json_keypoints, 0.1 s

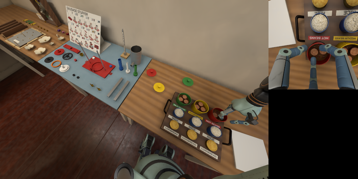R 382 -157 98, -24 -9 -97, 49 85 -20, 39, tips 0 -28 146, 24 14 146, -24 14 146. Base. Camera 33 242 613, 42 24 -88, 50 -87 0
{"arm": {"points": [410.6, -146.3, 214.4, 367.7, -182.5, 104.3, 396.5, -132.1, 92.4], "thumb": [0.0, -27.5, 146.4], "index": [24.0, 14.1, 146.1], "middle": [-23.7, 14.3, 146.2]}, "base": [0.0, 0.0, 0.000]}

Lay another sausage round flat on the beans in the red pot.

{"arm": {"points": [414.2, -155.9, 203.2, 361.3, -182.5, 94.7, 390.1, -131.6, 84.5], "thumb": [0.0, -26.9, 146.4], "index": [23.6, 14.0, 146.1], "middle": [-23.5, 14.0, 146.1]}, "base": [-0.1, -0.1, 0.000]}
